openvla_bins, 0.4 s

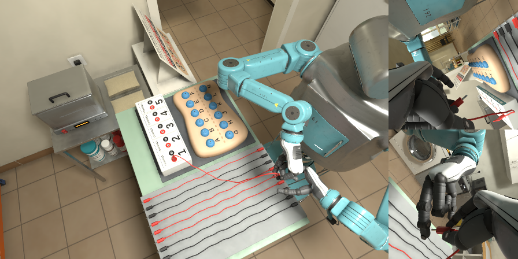R 275 148 775, -33 59 74, 29 81 -51, 0, tips 15 36 124, 18 56 126, 7 45 63. L 293 161 787, -90 1 43, -19 89 -42, 50, tips 15 -2 124, 15 -91 125, 6 -44 74. Base. Camera 1896, -3 -45 -89

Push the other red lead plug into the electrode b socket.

98 99 144 125 120 121 0 129 129 127 128 128 128 128 128 128 154 140 130 131 148 104 134 128 128 128 128 128 128 128 128 128 128 128 128
